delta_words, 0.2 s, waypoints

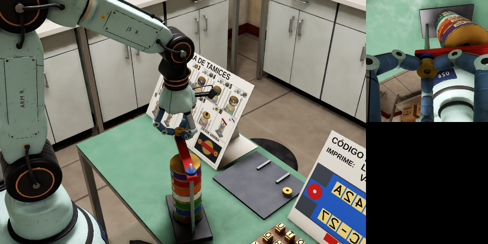R -34 663 850, 1 100 0, -39 0 -92, 21, tips 0 -19 131, 16 9 132, -16 9 131. Base. Camera 922, -2 59 81, 100 4 0

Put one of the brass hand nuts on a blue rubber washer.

R down 1 cw 26 close 15t500505497i490496495m508495495 B500500500
